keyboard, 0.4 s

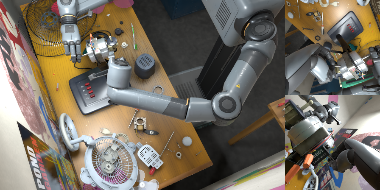R -225 999 559, 3 77 -63, 18 -63 -76, 0, tips 17 41 122, 24 50 124, 6 51 123, -14 43 56. L -80 955 552, -28 26 92, -32 -93 17, 0, tips 17 -38 107, 24 -51 109, 6 -45 65, -13 -42 58. Base. Camera 1384, 3 93 38, 100 -4 0

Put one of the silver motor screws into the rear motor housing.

L> a2 f2 w5
